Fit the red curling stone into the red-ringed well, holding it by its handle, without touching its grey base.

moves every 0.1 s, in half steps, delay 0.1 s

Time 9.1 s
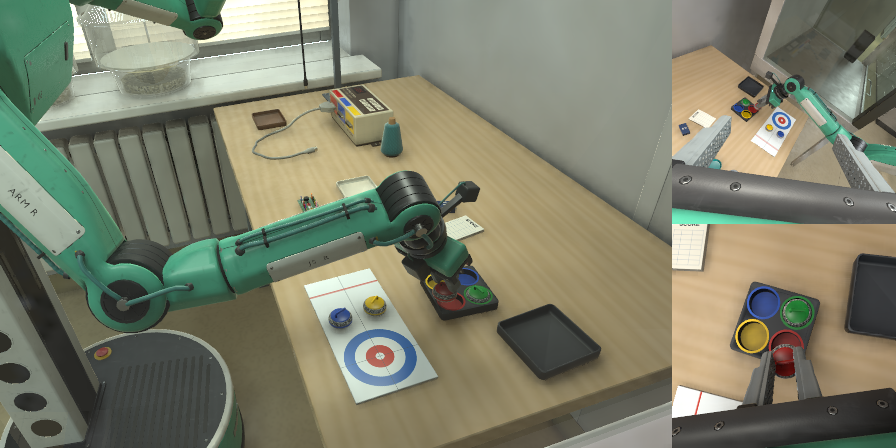C534 R539641406535589530564500424020e428607374 L475531489548546425427474437110e409569586

R514514511
R507514506
R500514502
R498512500
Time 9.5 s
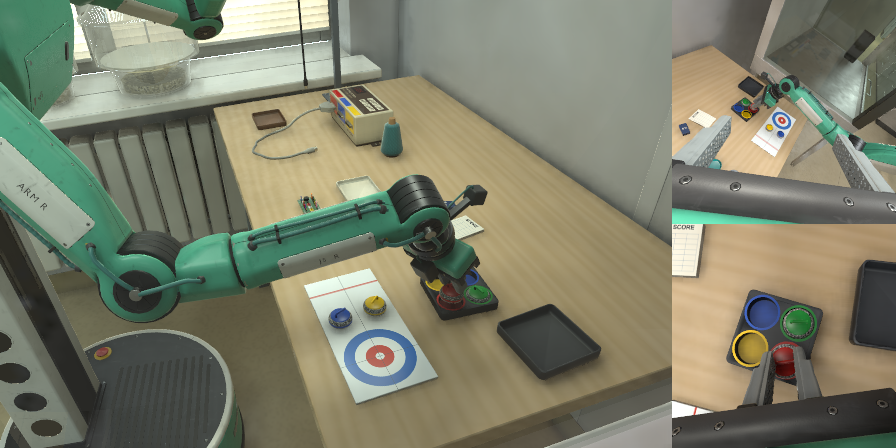C534 R542644408535589529564500423020e431606377 L475531489548546425427474437110e409569586

R498512500
R498512500
R498510500
R498508500
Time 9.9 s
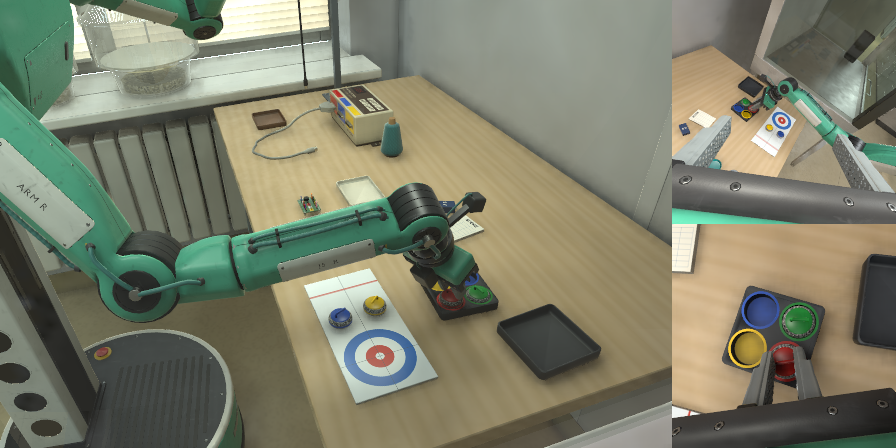C534 R542647408535589530564500424020e431606378 L475531489548546425427474437110e409569586

R498506500
hold
hold
hold
R498498500500500500513
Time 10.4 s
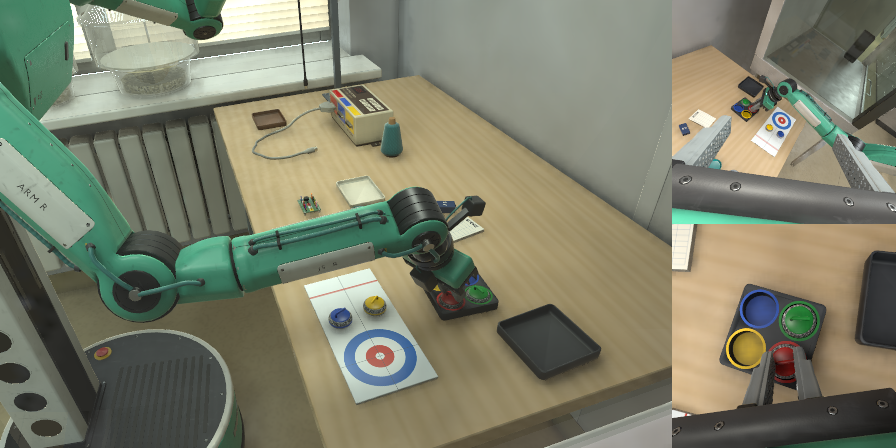C534 R542649408535589530564500423020e431607378 L475531489548546425427474437110e409569586

hold
hold
hold
R497492497
R495482497
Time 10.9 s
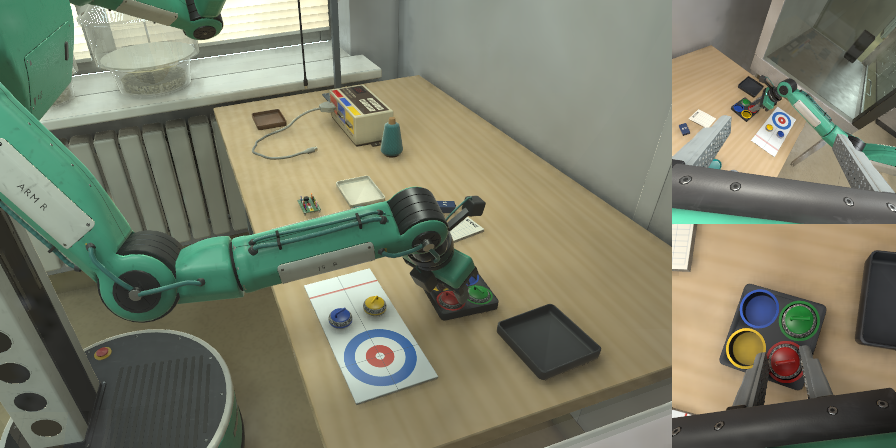C534 R542649408535589530564500423033e431607378 L475531489548546425427474437110e409569586

R493468494500502500503
R491452494
R490440491500500500540e504494484
R486432489500500500540e506492481
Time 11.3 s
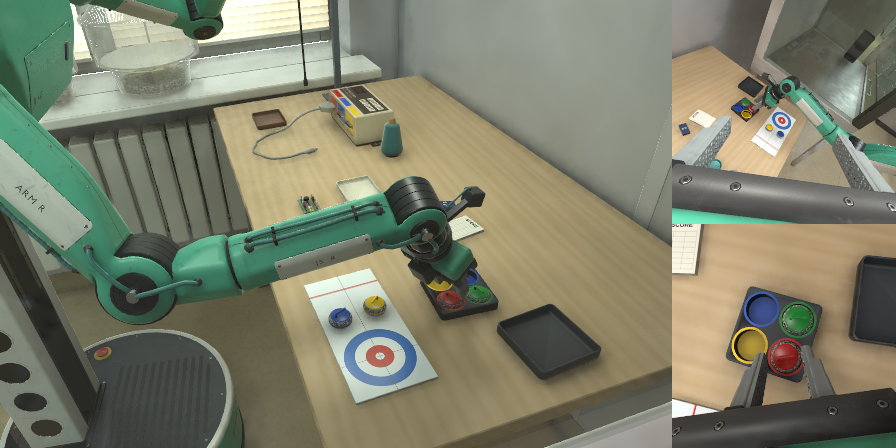C534 R541643407535589529564500423036e430607377 L475531489548546425427474437110e409569586

R485430486500500500540e506492483
R484440488500500500530e505494487
R488454491500500500532
R491470494
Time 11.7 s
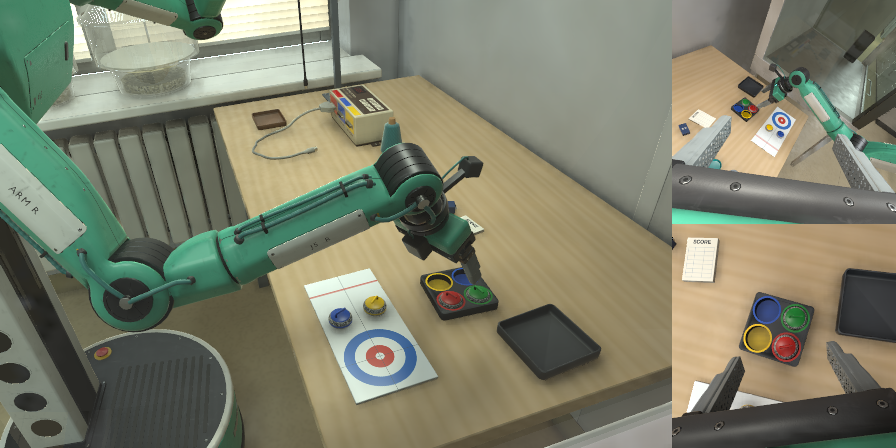C534 R538629405535589529564500423100e430606373 L475531489548546425427474437110e409569586

R495482497
hold
hold
hold
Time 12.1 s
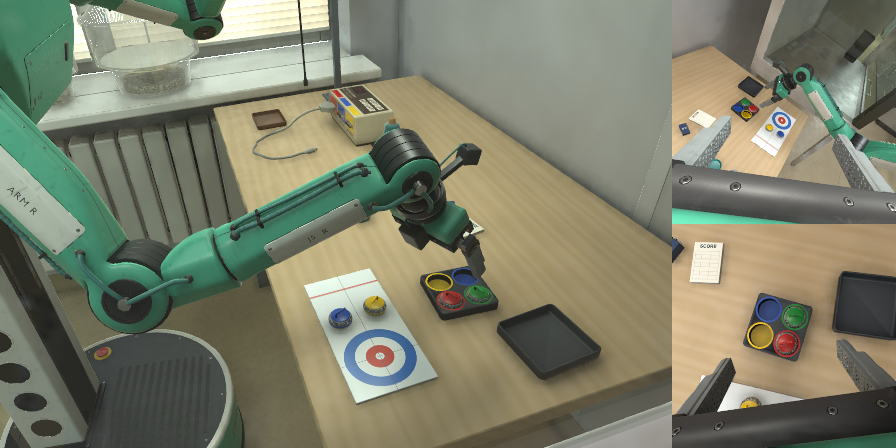C534 R537625404535589529564500423110e430606372 L475531489548546425427474437110e409569586

hold
hold
hold
hold
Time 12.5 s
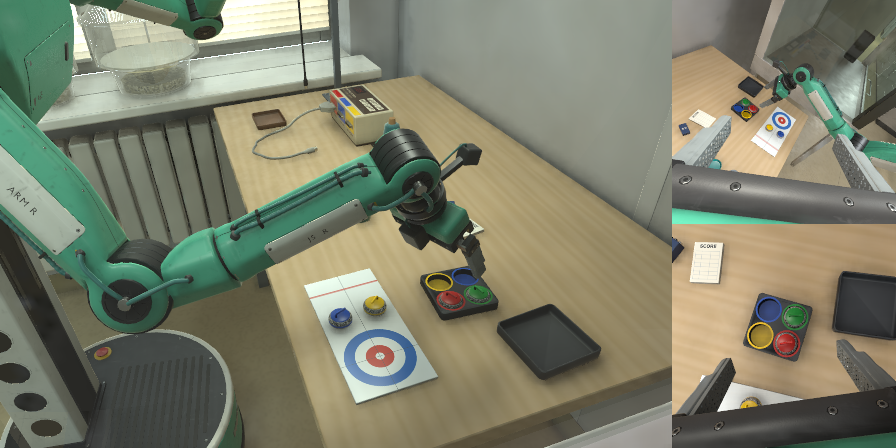C534 R537625404535589529564500423110e431606372 L475531489548546425427474437110e409569586

hold
hold
hold
hold
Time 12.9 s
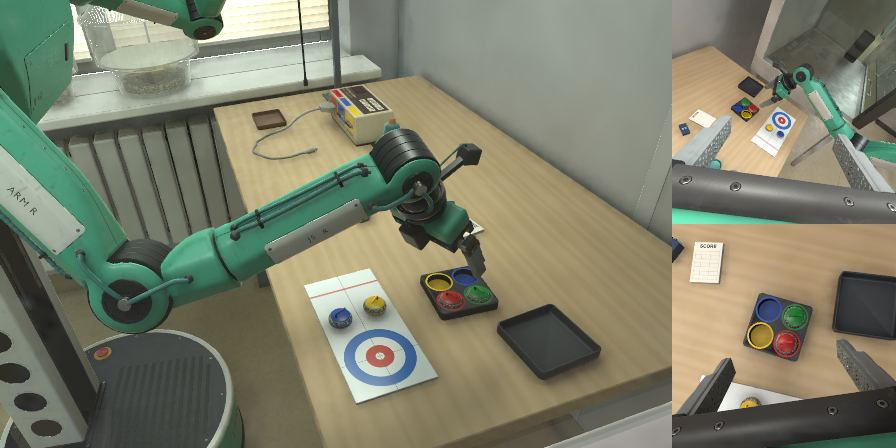C534 R537625404535589529564500423110e431606372 L475531489548546425427474437110e409569586

done
